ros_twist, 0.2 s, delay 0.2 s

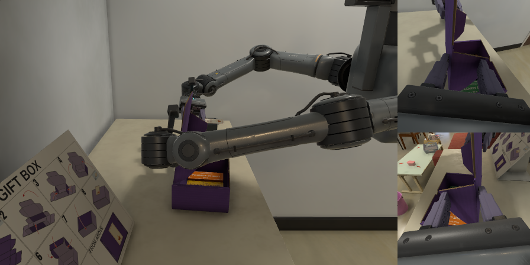R 615 -105 199, -5 95 -31, 98 10 15, 52. L 645 126 198, -29 -90 -32, -93 35 -15, 52. Base. Camera 655 909 510, -5 -94 -33, -100 5 3

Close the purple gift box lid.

right_twist: {linear: {x: -0.081, y: 0.007, z: -0.075}, angular: {x: -0.11, y: -0.89, z: 0.00}}
right_gripper: {position: 0.049}
left_twist: {linear: {x: -0.080, y: 0.017, z: -0.072}, angular: {x: -0.11, y: -0.88, z: 0.01}}
left_gripper: {position: 0.049}
cmd_vel: {linear: {x: 0.000, y: 0.000}, angular: {z: 0.00}}
